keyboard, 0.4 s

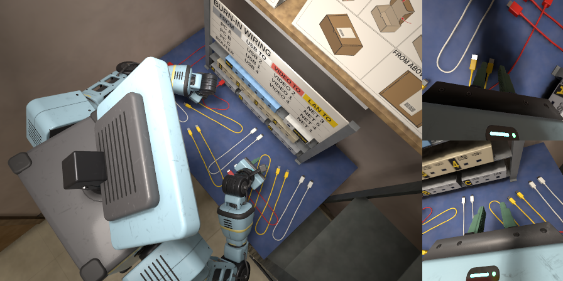R 206 1022 200, 58 65 49, 66 -2 -75, 33. L -84 1120 554, -37 90 22, 50 -1 87, 26. Base. Camera 1166, 0 96 28, 100 0 0

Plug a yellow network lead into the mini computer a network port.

L> a1 f17 s4 e1
